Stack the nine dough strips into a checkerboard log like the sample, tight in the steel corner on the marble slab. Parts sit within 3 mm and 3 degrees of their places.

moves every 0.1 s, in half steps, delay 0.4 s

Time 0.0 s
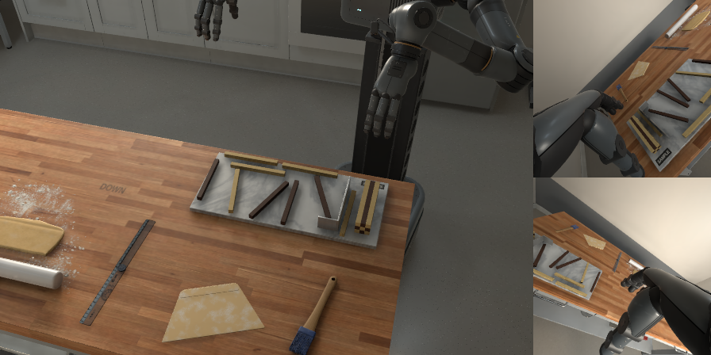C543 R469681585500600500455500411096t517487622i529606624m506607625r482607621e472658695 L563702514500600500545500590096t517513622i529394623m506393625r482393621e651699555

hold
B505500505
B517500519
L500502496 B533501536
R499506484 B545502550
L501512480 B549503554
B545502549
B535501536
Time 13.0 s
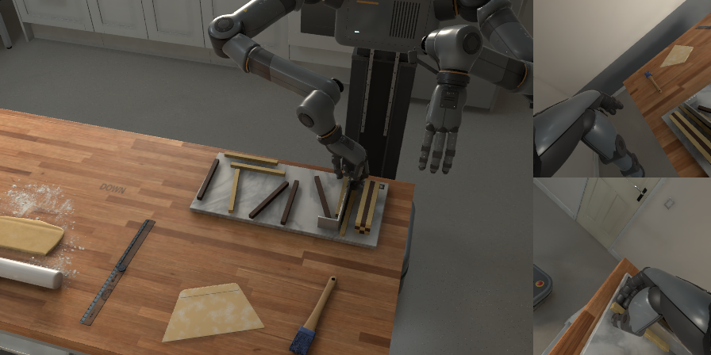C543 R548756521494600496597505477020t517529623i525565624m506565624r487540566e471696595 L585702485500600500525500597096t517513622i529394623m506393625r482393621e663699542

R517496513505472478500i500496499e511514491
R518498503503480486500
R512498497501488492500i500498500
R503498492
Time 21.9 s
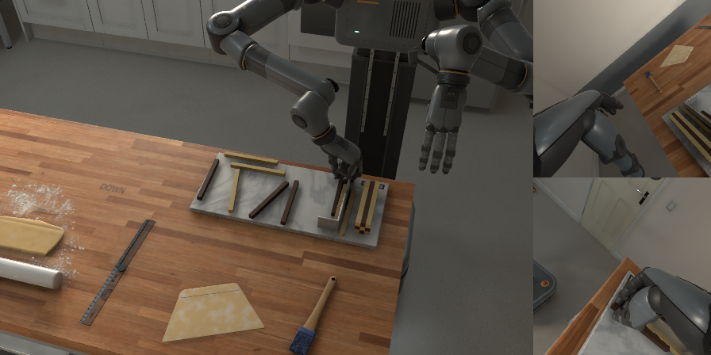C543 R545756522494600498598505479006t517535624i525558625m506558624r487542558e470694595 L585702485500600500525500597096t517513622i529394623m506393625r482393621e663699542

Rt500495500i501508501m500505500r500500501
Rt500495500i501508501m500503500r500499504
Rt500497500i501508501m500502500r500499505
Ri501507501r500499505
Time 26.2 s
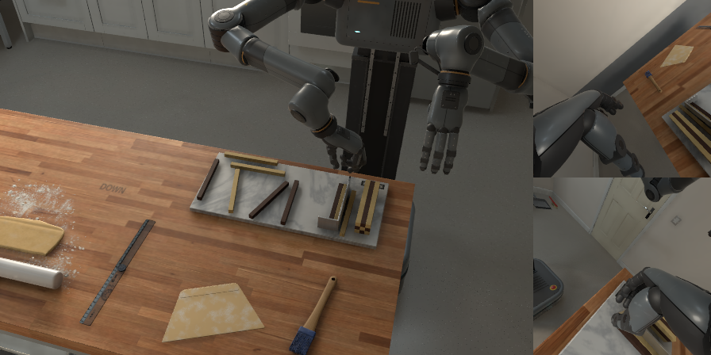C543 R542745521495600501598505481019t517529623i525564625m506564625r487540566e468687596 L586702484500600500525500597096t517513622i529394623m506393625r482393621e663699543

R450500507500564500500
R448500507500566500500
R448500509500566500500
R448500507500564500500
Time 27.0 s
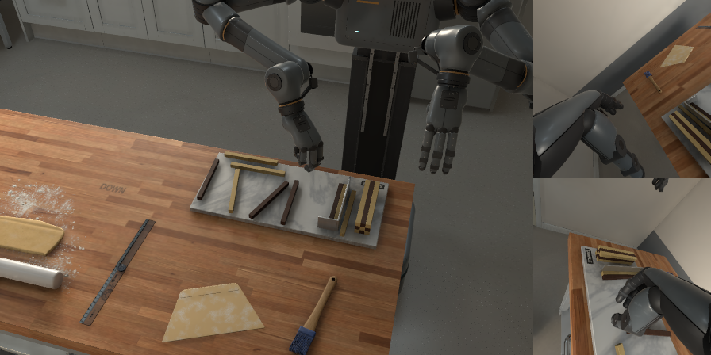C543 R519744525498600505538505408019t517529623i525564625m506564625r487540566e458683618 L585702485500600500525500597096t517513622i529394623m506393625r482393621e663699543

R468500504500540500500e498494504
R482500503500526500500
R490500501500514500500
R496500500
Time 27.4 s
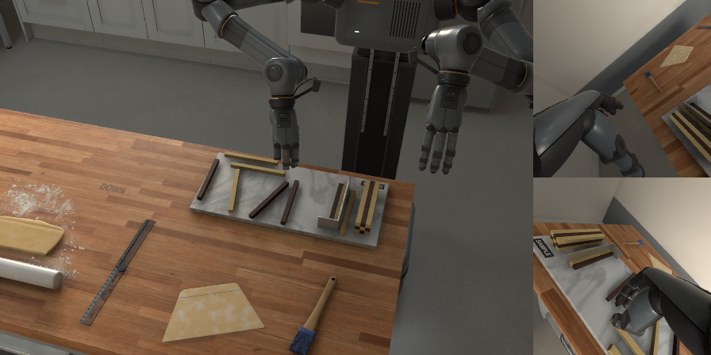C543 R508744526500600505492505400019t517529623i525564625m506564625r487540566e457683622 L585702485500600500525500597096t517513622i529394623m506393625r482393621e663699542

R498500500500502500500
hold
hold
hold
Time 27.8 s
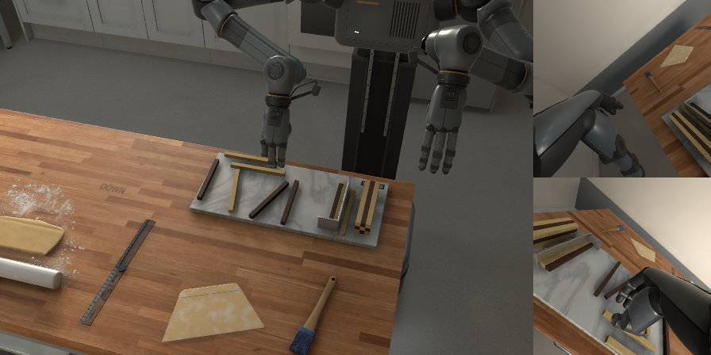C543 R504744527502600505475505403019t517529623i525564625m506564625r487540566e457683623 L585702484500600500525500597096t517513622i529394623m506393625r482393621e663699542

R500510502
R498520504
R498534504
R498544502
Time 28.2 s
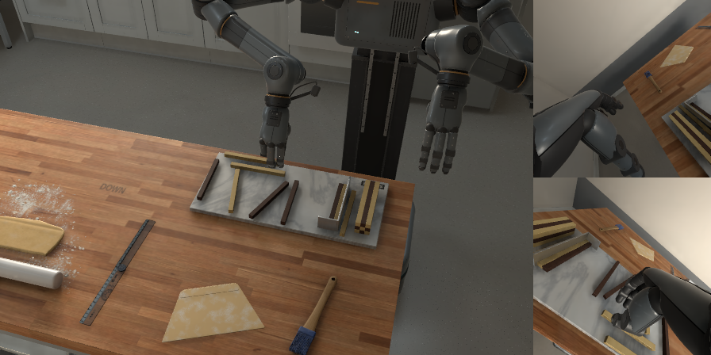C543 R504744527502600505474505404019t517529623i525564625m506564625r487540566e457683623 L585702485500600500525500597096t517513622i529394623m506393625r482393621e663699542

R500540502
R500530502
R500520500
R500512500
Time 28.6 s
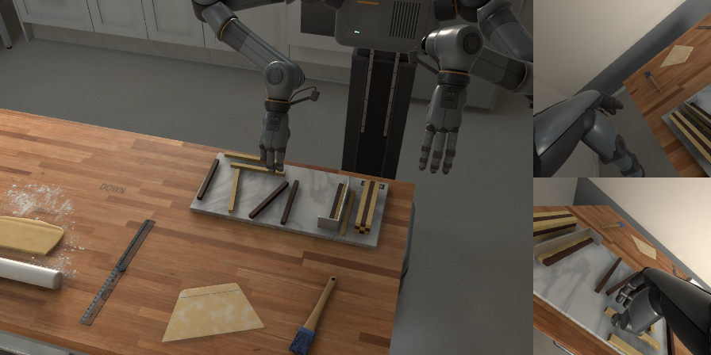C543 R504751527502600505474505404019t517529623i525564625m506564625r487540566e457686623 L585702485500600500525500597096t517513622i529394623m506393625r482393621e663699542

R500506500
hold
Ri500501500
Rt500502500i500498500m500497500
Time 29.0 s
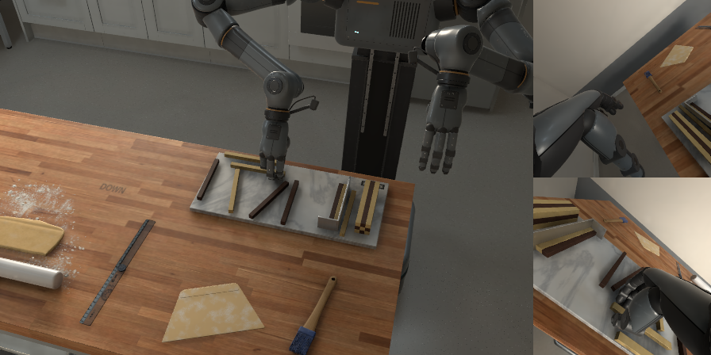C543 R504756527502600505474505404019t517529623i525564625m506564625r487540566e458689623 L585702485500600500525500597096t517513622i529394623m506393625r482393621e663699542

Rt500505500i500496500m500495500
Rm500495500
Rt500504500i500495500m500495500
Rt500504500i500495500m500495500
Rt500499500i499494500m500500499
Ri499494500m500501500
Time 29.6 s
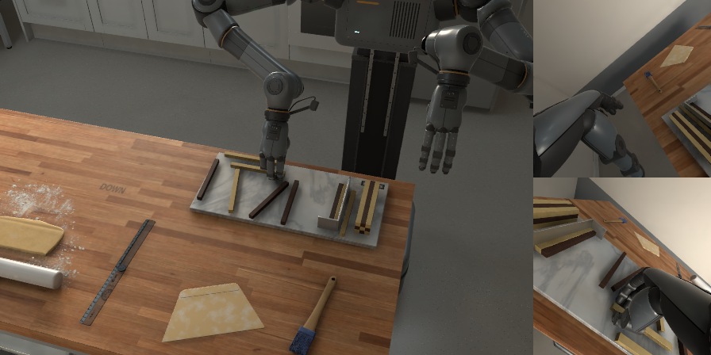C543 R504756527502600504474504404012t517532623i525562625m506560625r487540566e458689623 L585702485500600500525500597096t517513622i529394623m506393625r482393621e663699542

Rt500505499i500498499m500497499
Rt501509498i500498498m500495499r500500497
hold
Ri500497499r500500497
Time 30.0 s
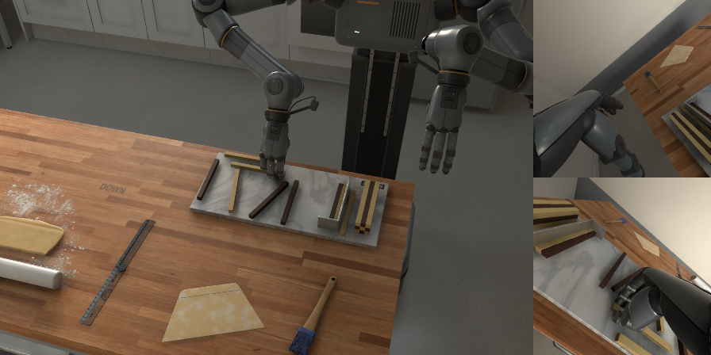C543 R504756527502600504474504403010t517532624i524558626m506559624r487540566e458689622 L585702485500600500525500597096t517513622i529394623m506393625r482393621e663699542

Rr500500497
Rr500500497
R500502502i500497499
R500492502r500501498
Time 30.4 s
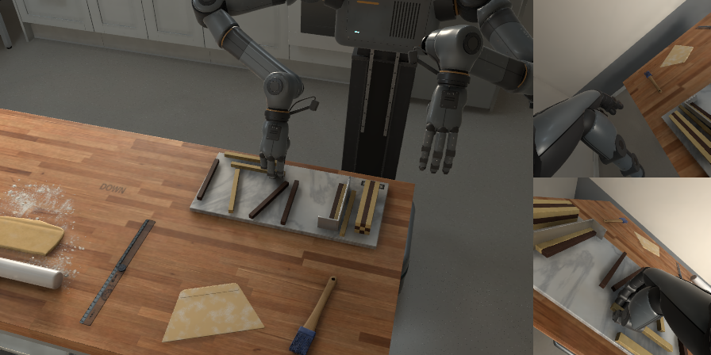C543 R504756527502600504474505403007t517534623i525558625m506557625r487540563e458689623 L585702485500600500525500597096t517513622i529394623m506393625r482393621e663699542

R500478502502500502500
R502452500502498506500
R506436500503492510500
R524442498503470510500
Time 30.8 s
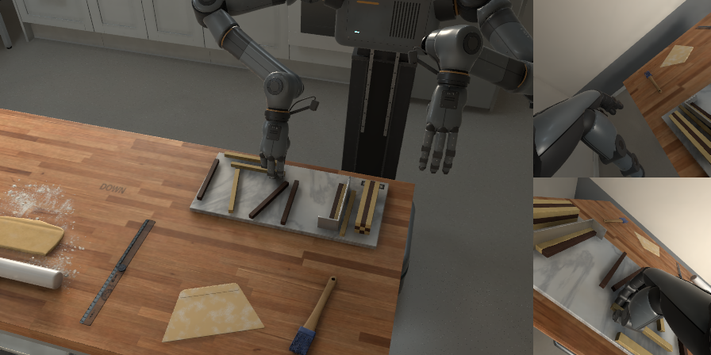C543 R504756527502600505474505404006t517535623i524558625m506557625r487540560e458689623 L585702485500600500525500597096t517513622i529394623m506393625r482393621e663699542

R540460497500448506500
R548478497500438502500
R548490497500436500500e501484490
R546496497500436500500e501484488
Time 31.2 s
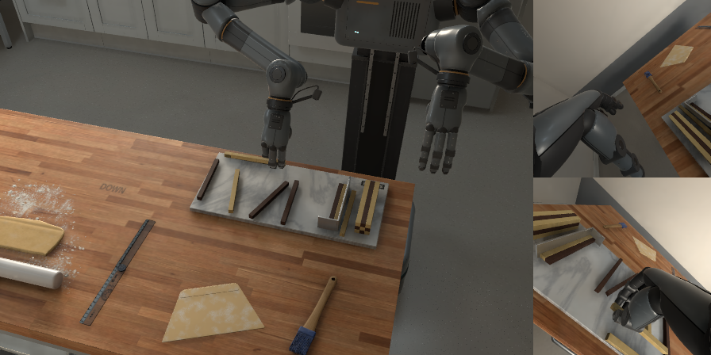C543 R506744527495600506484505401006t517535623i524558625m506557625r487541559e457684621 L585702485500600500525500597096t517513622i529394623m506393625r482393621e663699542

R546496497500436500500
R548496497500438500500
R548496497500436500500
R546498495500436500500
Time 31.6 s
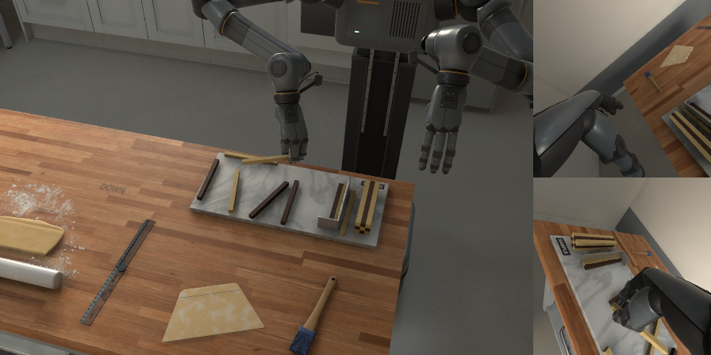C543 R516741526492600503531506405006t517535623i524558625m506557625r487541559e457680619 L585702485500600500525500597096t517513622i529394623m506393625r482393621e663699542

R548498495500436498500
R548500497500436498500
R550502497498438500500
R544508497500452500500
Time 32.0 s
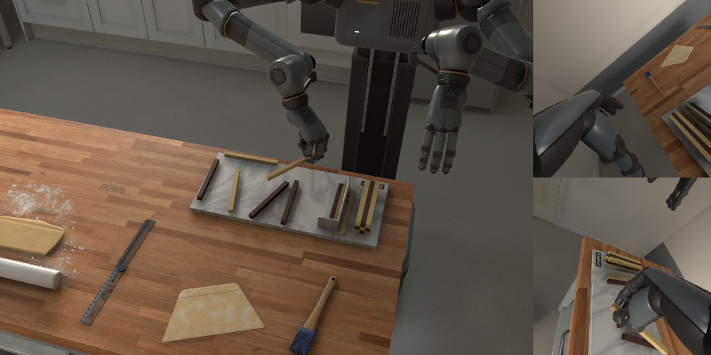C543 R527741525491600499572506430006t517535623i524558625m506557625r487541559e459680613 L585702485500600500525500597096t517513622i529394623m506393625r482393621e663699542

R536510498500466500500
R524512500500480500500
R512510501
R504506500
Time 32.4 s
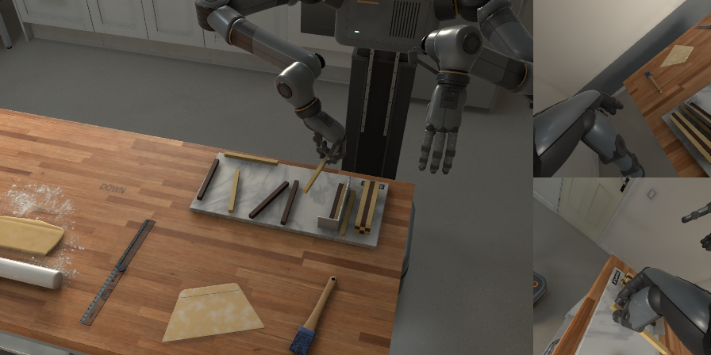C543 R537741524493600495594505467006t517535623i524558625m506557625r487541559e463683602 L585702484500600500525500597096t517513622i529394623m506393625r482393621e663699542

hold
hold
hold
hold
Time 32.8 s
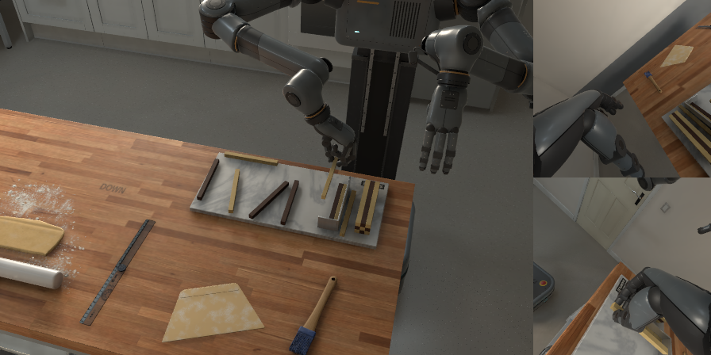C543 R541743524493600495597505476006t517535623i524558625m506557625r487541559e465685599 L585702485500600500525500597096t517513622i529394623m506393625r482393621e663699542

R502512500500496500500
R504526498500492500500t500505498m500496498r500501499
R504540498500492500500
R504544498500494500500e507514492
R506538500
R506524500
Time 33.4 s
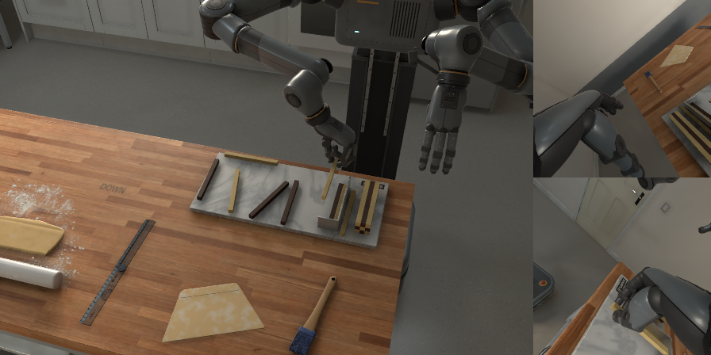C543 R541745524494600495597505478006t517535623i524558625m506557625r487541559e466686598 L585702485500600500525500597096t517513622i529394623m506393625r482393621e663699542

R504516500
R504512500t500504500i500498500m500497499
Rt500501500i500499500m500499500
Rt500499500i500501500m500501500
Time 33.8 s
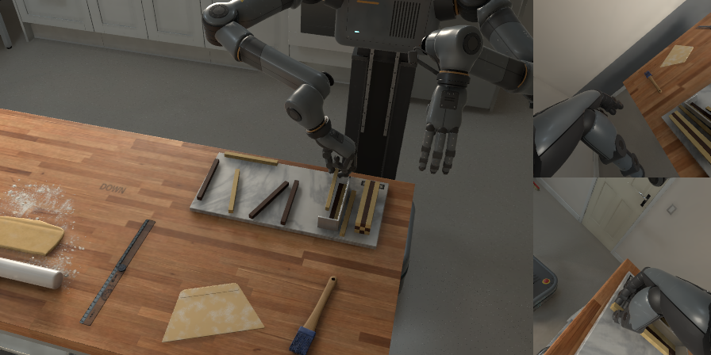C543 R542754523494600495598505481006t517534623i524558625m506557624r487542558e468689597 L585702484500600500525500597096t517513622i529394623m506393625r482393621e663699542

Ri500502500m500502500
Rt500499500i500503500m500502500
Rt500498500i500504500m500503500
Rt500496499i500505500m500504500
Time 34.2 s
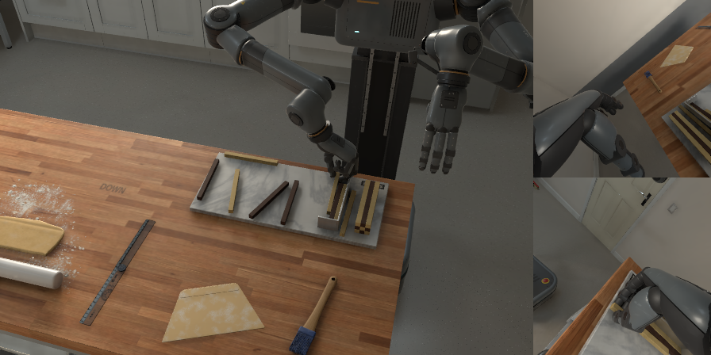C543 R543756523494600495598505481008t517533624i524557625m506557625r487542558e468690597 L585702485500600500525500597096t517513622i529394623m506393625r482393621e663699542

Rt500497499i500505500
Rt500500499i500505501
Rt500501500
hold
